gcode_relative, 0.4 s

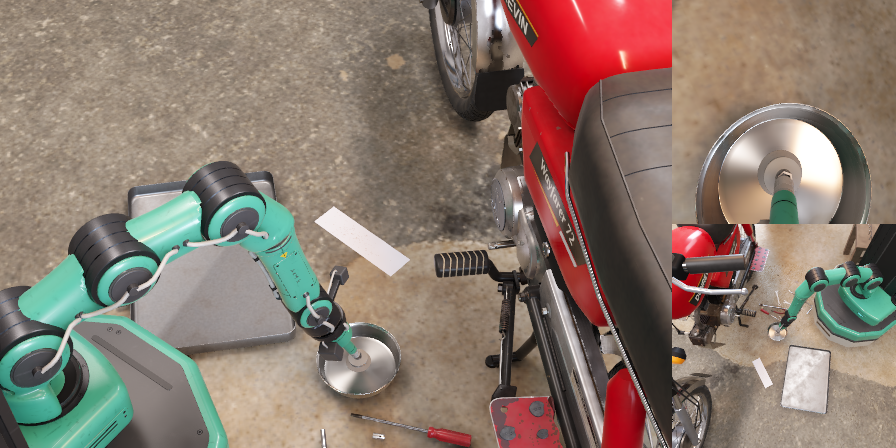R 548 -191 8, 36 -14 -92, 35 -89 28, 0. Camera -318 -809 1577, 53 41 -75, 59 -80 -2

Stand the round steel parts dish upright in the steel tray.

G91 G1 X-5.4 Y28.3 Z62.5 A-0.7 B-1.9 C2.6 S0.0
